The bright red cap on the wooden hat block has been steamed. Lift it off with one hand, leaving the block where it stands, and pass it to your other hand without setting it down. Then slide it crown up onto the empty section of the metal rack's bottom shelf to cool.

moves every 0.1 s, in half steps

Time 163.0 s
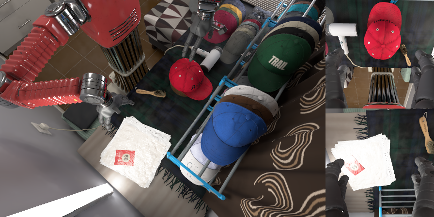C570 R446660303500600500562500578126t518426647i518574647m482574647r482426647e365614309 L534638372500600500438500422126t518574647i518426647m482426647r482574647e544593452

R498498500 L498496500
Lt500502499i500498499m500498499r500502499
Lt500510495i500490495m500490495r500510495
L498498502t500519488i500480489m500480489r500520489
R498496502 Lt500522484i500476485m500476485r500524485
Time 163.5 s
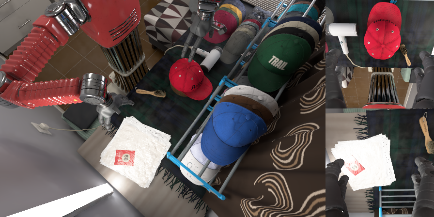C570 R446661303500600500562500578126t518426647i518574647m482574647r482426647e365614309 L534638372500600500438500422126t518584641i518416642m482416642r482584642e544593452

Lt500517486i500481487m500481487r500519487
hold
Li500496496m500496496r500504496
hold
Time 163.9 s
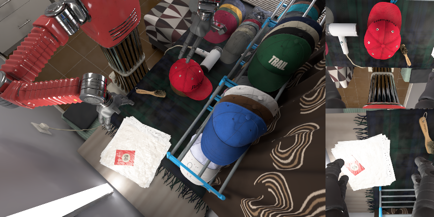C570 R446660303500600500562500578126t518426647i518574647m482574647r482426647e365614309 L534639372500600500438500422126t518601627i518398630m482398630r482602630e544593452

hold
L497504503497500497500
L493516504494498491500
L485532507491496486500
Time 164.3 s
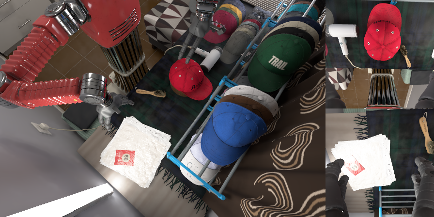C570 R446660303500600500562500578126t518426647i518574647m482574647r482426647e365614309 L533640372503600498438500421126t518601627i518398629m482398629r482602629e544593453

L479546509488494480500
L475556509485492477500
L473562510482492475500
L471566510482492473500
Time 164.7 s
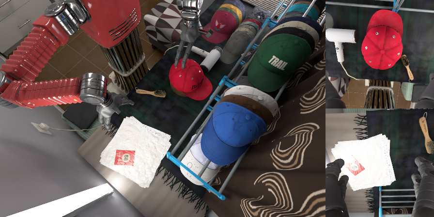C570 R446660303500600500562500578126t518426647i518574647m482574647r482426647e365614309 L529652373519597488443501418126t518601627i518398629m482398629r482602629e547595457

L472564512482492473500
L472566512482492471500
L471568510482492471500
L471568510484492473500
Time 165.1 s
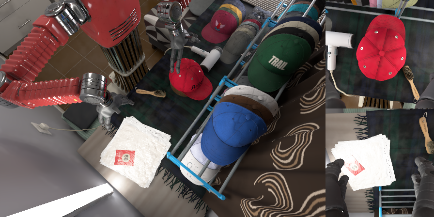C570 R446660303500600500562500578126t518426647i518574647m482574647r482426647e365614309 L525666375539589478448502415126t518601627i518398629m482398629r482602629e547598455

L473566510484492475500
L477558509485492477500e485522456
L479550509485494479500
L483536506488496484500
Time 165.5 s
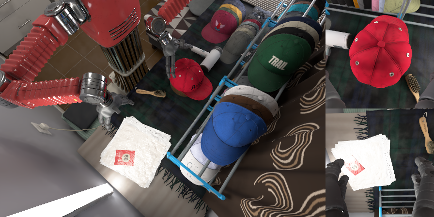C570 R446660303500600500562500578126t518426647i518574647m482574647r482426647e365613309 L521677377553580472452501412126t518601627i518398629m482398629r482602629e544603446

L487526505494498489500
L493512504496498493500
hold
L498498500
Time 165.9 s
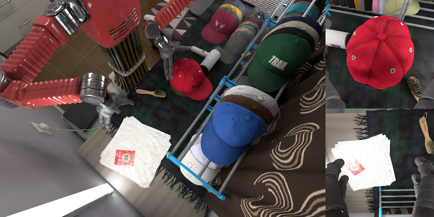C570 R446660303500600500562500578126t518426647i518574647m482574647r482426647e365613309 L519682377560574469454500411126t518601627i518398629m482398629r482602629e542606442

hold
hold
L506504499
L513514495
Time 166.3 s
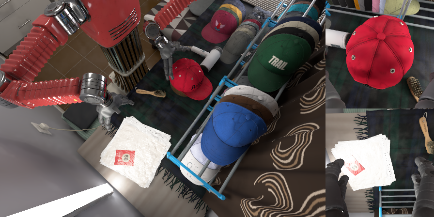C570 R446660303500600500562500578126t518426647i518574647m482574647r482426647e365613309 L519683377560574469454500411126t518601627i518398629m482398629r482602629e542606443

L521524491
L522526489
L522526489
L520526490t500499500
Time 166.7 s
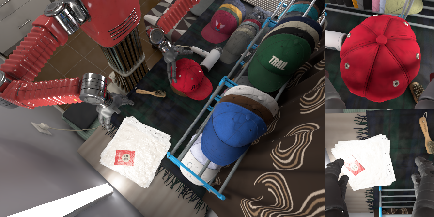C570 R446660303500600500562500578126t518426647i518574647m482574647r482426647e365613309 L523688375560574469454500411126t518601627i518398629m482398629r482602629e543610443

L520524490t500496503i500504503m500504503r500496503
L517520492t500495504i500506504m500506504r500494504
L511512496t500495504
Lt500495504i500505503m500505503r500495503
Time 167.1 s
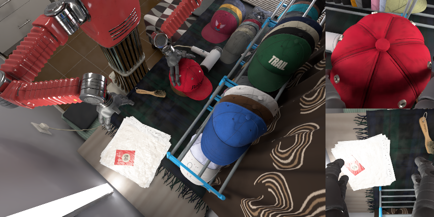C570 R446660303500600500562500578126t518426647i518574647m482574647r482426647e365613309 L527693373560574469454500411126t518596631i518403632m482403632r482597632e544613443

Lt500495504i500505502m500505502r500495502
L498496500500500502500t500496504i500505503m500505503r500501500
R505502503499502496500t500504500i500496500m500496500r500504500 Lt500496503i500505503m500499499r500502499
R513508503498506492500t500507500i500493500m500493500r500507500 Lt500495504i500505504
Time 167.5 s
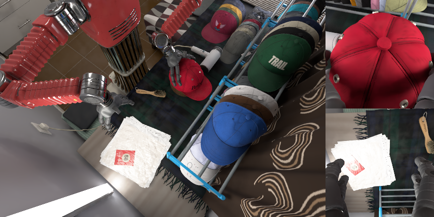C570 R446660303500600500562500578126t518426647i518573647m482573647r482427647e365613310 L527693373559575469454500411126t518591635i518408635m482406634r482596632e544613444

R522514506497510488500t500510500i500491500m500491500r500509500 Lt500495504i500505504
R530520506495512485500t500510500i500490500m500490500r500510500 Lt500501499i500505503
R535524509494516481500t500508500i500490500m500490500r500510500 L500498502i500503502
R537528509495518478500t500506500i500490500m500490500r500510500 Lt500490505i500513506m500512507r500489507
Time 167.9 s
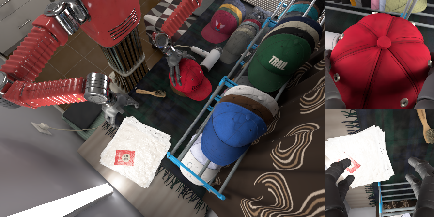C570 R453665304511599496569495572104t518440647i518560647m482560647r482440647e365615309 L527693373559575469454500411126t519591636i518412638m482405633r482597632e544613444

R539528510495518475500t500505500i500489500m500489500r500511500 L498490500t500480509i500527510m500525512r500477512
R539528510495518475500t500506500i500489500m500489500r500511500 L498476500t500475511i500538511m500534514r500468515
R537528511495518475500t500507500i500489500m500489500r500511500 L498458500r500473512
R535528511496516472500t500507500i500489500m500489500r500511500 L497438503t500478508r500474511
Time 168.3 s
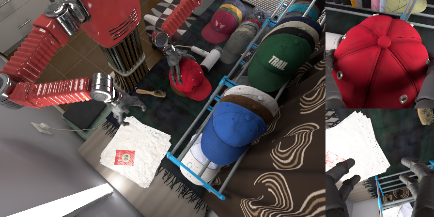C570 R462672305527596490576485563083t518448647i518547647m482547647r482453647e364617310 L527691373559575470454501411126t519586639i518418641m482411637r482591636e544611444

R533524511496516470500t500508500i500489500m500489500r500511500 L491410504t500477508m500531512r500471512e501446514
R529522512496516470500t500508500i500489500m500489500r500511500 L486402511i500533508e498438519
R531524510496516472500t500509500i500489500m500489500r500511500 L490402510500504500500e497436525
R528522508496514470500t500508500i500495500m500495500r500505500 L494400509502510500500
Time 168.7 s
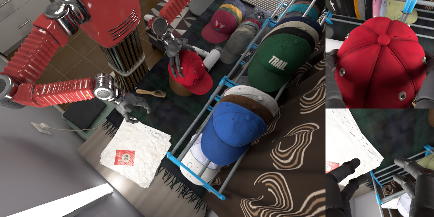C570 R468676307542589484579473556063t518457647i518535647m482535647r482465647e362621310 L526674374559575469454500411126t519582641i518422643m482415639r482587638e544599448

R525520511498512470500t500509500i500494500m500494500r500506500 L494414509502520500500
R521518512498512470500t500510500 L500438508504528499500m500524508r500477509
R521518512498512470500t500505500 L506468507504536499500
R519516512498510470500t500505499 L507484505503538497500
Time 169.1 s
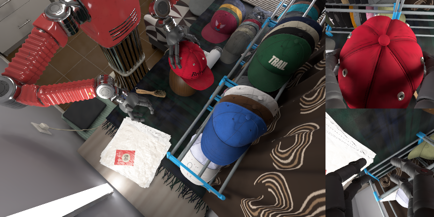C570 R475681309560577477575456548043t518469647i518528647m482528647r482472647e359624311 L526659375552575460437502422126t518579642i518426644m482420642r482582641e546591459

R517514513500510469500t500504499i500495499m500495499r500505499 L507490505503538497500t501483505i500527506m500520506r500481507
R515512513500508469500t500503500i500500499m500500499r500500499 L507492505504538499500
R513512514499508467500i500501500m500501500r500499500 L509492504504538499500t501484505i500526505
R512510516499508467500 L509492504504538499500m500516505e511500553
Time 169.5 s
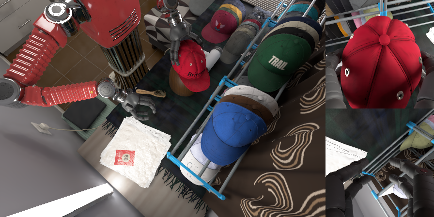C570 R479684311573562473567440544038t518472647i518527646m482527646r482473646e357627312 L527658375540576449418505443126t518576643i518430646m482424643r482580642e550592470

R508508517501506467500 L507490505503538497500e509496553
R508506517501504467500 L507490505503540497500t501485504
R506504519504502469500 L507492505504538499500
R505502522504502469500 L509492504504538499500i499523504
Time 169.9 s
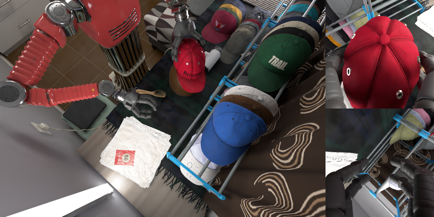C570 R481686315585544471553426541039t518472647i518528647m482528647r482472647e356632313 L528657376526577442406507468125t518573645i518432647m482426644r482577644e551592480

R503500522504500469500 L509490504504538499500
R500498527505500466500 L509490502504538499500i499523503
R498494531507498466500 L509490502504540499500i499522503
R496494531507496468500 L509492502504538499500t501488503
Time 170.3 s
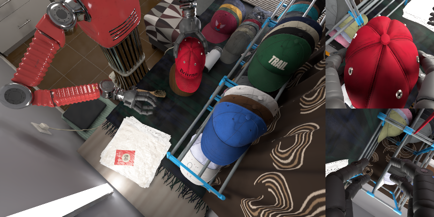C570 R482686320593525472535414538039t518472647i518528647m482528647r482472647e355637315 L530655376510579439400508495121t518572645i518435647m482429645r482575644e552594488

R497492535508492470500e503516503 L507490503503538497500i499521503m499511503e500506518
R496490540508490472500 L507490503503538497500t501488503i499520503m499510502r499489503e503508514
R495486544510490471500 L509490502504540499500i499520503m499509502r499489503e504514509
R494486548513488473500 L509492504504540499500i499519502m499509502r499490503e505520503
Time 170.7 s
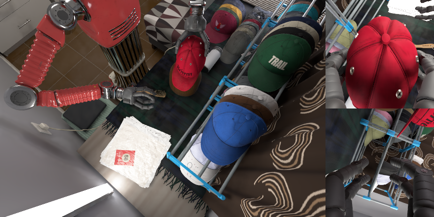C570 R481684328598507479514407533039t518472647i518528647m482528647r482472647e356641315 L531654377494581441403509523118t519571645i518437648m482431645r482574645e553596491

R495484552513484475500 L509492502503538497500i499519502m499508502r499490503e505522497
R494480559513482477500 L506490501503540497500t500478504i499541499m499530506r499470508e505518495
R495482562516480480500 L506490501504540499500t500465503i499541499m499533506r499464508
R497480564517478484500 L509492502504540499500t500465502m499531505r499465507
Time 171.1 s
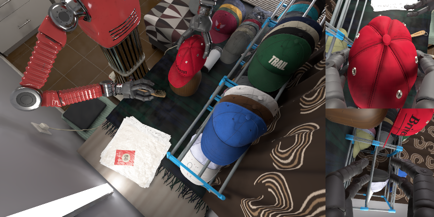C570 R480680340599493491495403524039t518472647i518528647m482528647r482472647e356644316 L532653377479583448413509549112t519568646i518440648m482434647r482571647e554600489

R499480564517476486500 L509490502503538497500t500466502i499539499m499530504r499467506
R500480566518476488500 L506492501503538497500i499540499m499531504r499469505
R500482566516476490500 L506490501504538499500i499541498m499530503r499471504
R503484563515476493500 L506492501504538499500
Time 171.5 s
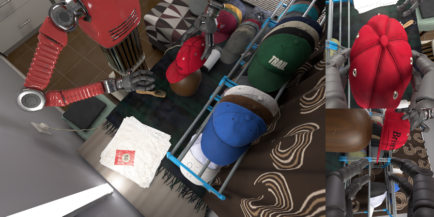C570 R480677354599484506484402510039t518472647i518528647m482528647r482472647e358647316 L534652377466584458430508571103t518561648i518442649m482437649r482564650e555604484

R504486556513478495500 L506492501503536497500
R504486548513482495500 L504492499503532497500
R502488536509486496500 L504494501502522500500i499537498m499526502r499476503
R502492528506490499500 L502494502502516500500i499536498m499525502r499477503
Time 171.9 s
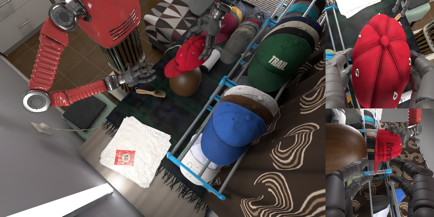C570 R481674365596480517480402498039t518472647i518528647m482528647r482472647e361650316 L535651378459585468448507585097t517558648i518446649m482442649r482561650e555605478

R501494516504494499500 Li499536497m499524501r499477502
L498494500500504500500i499535497m499523501r498478502
Li499534497m498522501r498479502
L500498502500500500500t502477500i498533497m498521501r498479502
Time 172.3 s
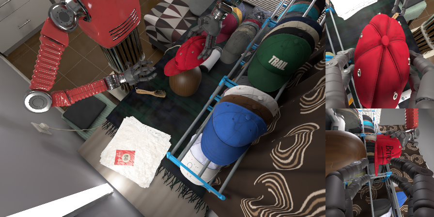C570 R481674367596479520480402495039t518472647i518528647m482528647r482472647e362651316 L535651378458586470452506587092t517556648i518449650m482445650r482559651e554606477

Li498532497m498521501r498479502
R498498500 Li498532497m498520501r498479501
L498496500i498532497m498520501r498480501
R497496503 L498494502i498532497m498519500r499480501
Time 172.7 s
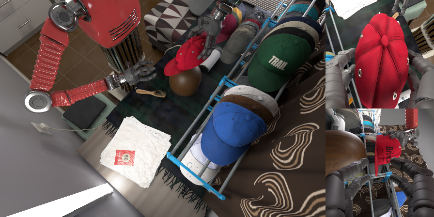C570 R481674367596479520480402496039t518472647i518528647m482528647r482472647e362651316 L535651378458586470451506587088t518554648i518450650m482447650r482556651e554606477

Li498532497m498519500r499480501
Lt501480500i498531497m498519500r499481501
Li498530497m498518500r499481501
L498496500i498530497m498518501r499481501
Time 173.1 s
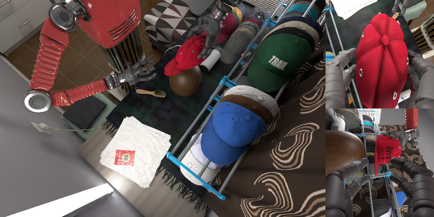C570 R481674367596479519480402496039t518472647i518528647m482528647r482472647e362651316 L535651378458586470451506587086t518553648i518452650m482449650r482555651e554605477

R502498502 Li498529497m498517501r499481501
R517502503498500498500 Li498529497m498517501r499481501
R531506504497500497500 Li498529497m498517500r499481501
R544506505497500497500e544526497 Li498529497m498517500r499481501
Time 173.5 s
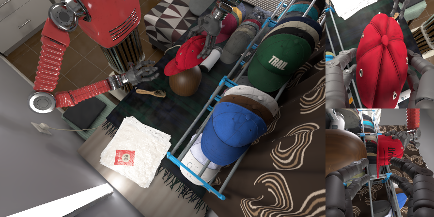C570 R485675367595478520478402497039t518472647i518528647m482528647r482472647e365653316 L535650378458586470451506587084t518552649i518452650m482449650r482555651e554605477

R548504506t500503500i500497500m500497500r500503500 Li498529497m498517500r499481501
R549498508498500498500t500505500i500494500m500494500r500506500 Li498529497m498517500r499481501
R545492509t500505500 Li498529497m498517500r499482501
R543488511t500505500i500494500m500494500r500506500 Li498528497m498517500r499482501
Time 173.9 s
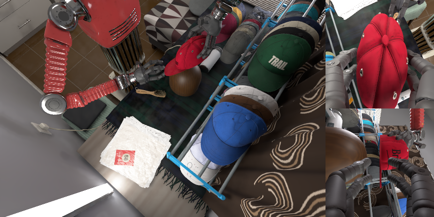C570 R494675368595477520477403498030t518477647i518523647m482523647r482477647e374658315 L535650378458586470451506587084t518552649i518453650m482450650r482554651e554605477

R539488510t500505500i500494500m500494500r500506500 Li498528497m498517500r499482501
R530490508t500505500i500494500m500494500r500506500 Li498528497m498517500r499482501
R522492506t500505500i500494500m500494500r500506500 Li498528497m498517500r499482501
R511494504t500505500i500494500m500494500r500506500 Li499528497m498517500r499482501
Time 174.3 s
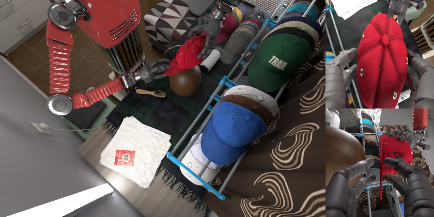C570 R501673370595477520477403498017t518483647i518516647m482516647r482484647e380661316 L535650378458586470451506587084t518552649i518453650m482450650r482554651e554605477

Rt500505500i500494500m500494500r500506500 Li499528497m498517500r499482501
Rt500505500i500494500m500494500r500506500 Li499528497m498517500r499482501
Rt500505500i500494500m500494500r500506500 Li499528497m498517500r499482501
Rt500505500i500494500m500494500r500506500 Li499528497m498516500r499482501
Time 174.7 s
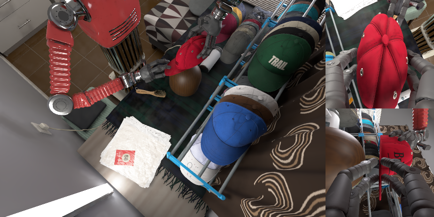C570 R502673370595477520477403498004t518490647i518509647m482510647r482491647e380661316 L535650378458586470451506587083t518552649i518453650m482450650r482554651e554605477

Rt500505500i500495500m500494500r500505500 Li499528497m498516500r499482501
Rt500501500i500497499m500497499r500503499 Li499528497m498516500r499482501
Rt500508495i500486492m500485492r500515492 Li499528497m498516500r499482501
Rt500519488i500471481m500470480r500531480 Lt501487501i499520499m499512501r499487501
Rt500527481i500461469m500458467r500542467 L500494502t500496500i500506500m500503500r500496500
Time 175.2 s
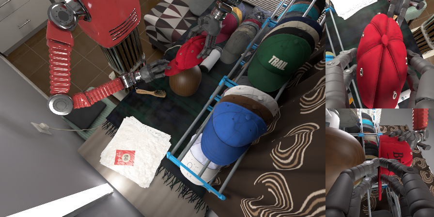C570 R502673370595477520477403498000t519496645i518503645m482506646r482494646e380661316 L535651378458586470451506587086t518553649i518451650m482449650r482557651e554605477

Rm500459467 Lt500501500i500499500m500499500r500501500
Rt500526482m500460469r500539470 L501494504
Rm500463471 Lt498491502i500512502m500514503r500487504
L503494503t498489502i500515503r500482506
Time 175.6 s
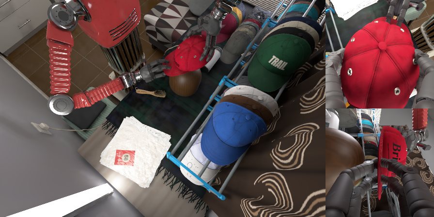C570 R502673370595477520477403498000t519496645i518504645m482503645r482495646e380661316 L535650378458585470451506587120t521568646i518432647m482423644r482581644e554605477

Lt498488502i500518504m500524507r500478508
Lt497491502i500513505m500523508r500480508
Lt497497502i500506504m500520509r500484506
Lt496500503i500501503m500517508r500488504
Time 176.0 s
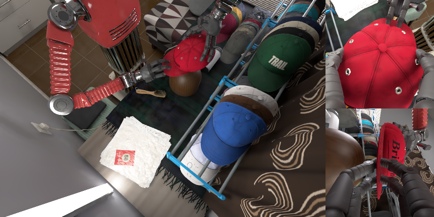C570 R502673370595477520477403497000t519496645i518504645m482503645r482495646e381661316 L535650378457585469451507587126t521572646i518429647m482416642r482587640e554606477

Ri500462470m500464473 Lt496504501i500496500m500515507r500491502
Lt495507498i500491496m500512504r500495499
Lt495510493i500486491m500507501r500500497
Lt497513491i500483488m500502498r500506496
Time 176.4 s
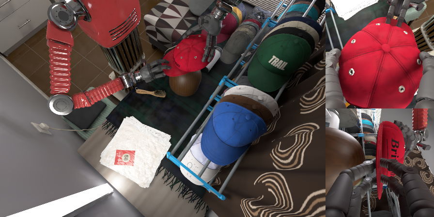C570 R502673370595477520477403498000t519495645i518503645m482504646r482495646e380661316 L535650378457585470451506587126t516582642i518418642m482418641r482591635e554605477

Lt499514488i500485489m500494495r500509495
Lt502511491i500487491m500486491r500511494
Lt502509492i500488492m500482489
Lt502508493
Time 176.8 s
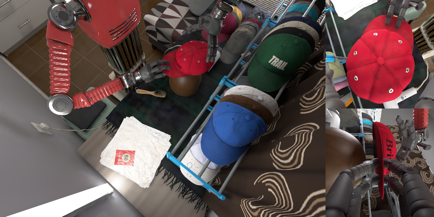C570 R502673370595478520477403498000t519495645i518504646m482505646r482495646e380661316 L535650378458586470451506587126t517597630i518401631m482402632r482602629e554605477

Rt500527481i500461468m500462471 L500494502t501506496
L508480507t501503498
R497496497502502498500 L515464513e497480507
R488492484502506498500 L520450518
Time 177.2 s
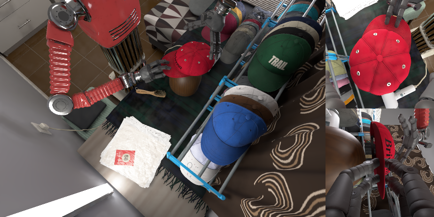C570 R502673370595477520477403498000t519495645i518505646m482506647r482495646e380661316 L537647379458586470451506587126t519601627i518398629m482399630r482602629e554603478

R477488468504510499500t500527482m500461469r500539470 L523444520
R467486452506516499500 L525442519
R458486439506520499500e454472497 L522448518
R452490428505524497500e451468498 L517458515
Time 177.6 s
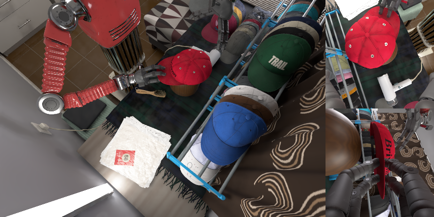C570 R496671360597477509477403497000t519495645i518506646m482506647r482495646e372657315 L542636383458586470451506587126t519601627i518398629m482399630r482602629e553599480

R449494423505528497500e449470503 L510472510
R447508423506530499500e454478506 L505484505
R447520425502532500500e460484506
R449538433500532502500
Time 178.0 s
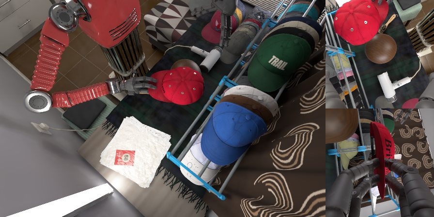C570 R484674341596476485476403500000t519495645i518506646m482506647r482495646e362652316 L544632384458586470451506587126t519601627i518398629m482399630r482602629e553598480

R453550445499532504500
R455568452497530507500i500459467r500538471
R459576460498528509500
R462578465499526513500
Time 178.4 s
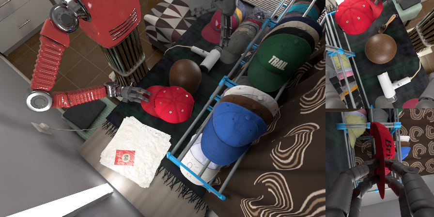C570 R475689331592482466482402505000t519495645i518506646m482506647r482495646e359654319 L544632384458586470451506587126t519601627i518398629m482399630r482602629e553598480

R463572469501524514500
R465558469505520513500i500458466
R469544470507514513500
R478528474506510509500
